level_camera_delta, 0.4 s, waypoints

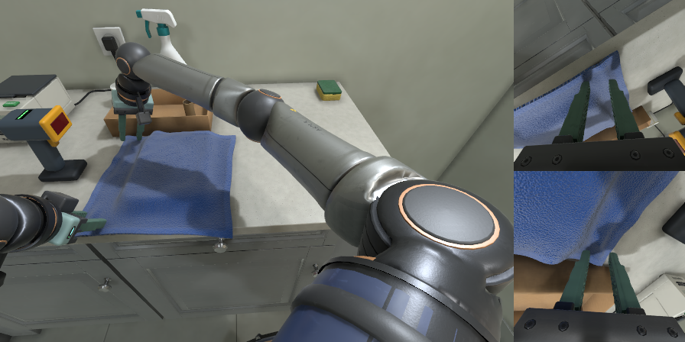R -336 389 521, -42 90 13, -83 -32 -46, 28. L -319 391 258, -16 81 56, -92 -33 22, 28. Camera 1320, 0 71 71, 100 0 0

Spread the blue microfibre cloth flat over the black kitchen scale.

R538398467 L514398451
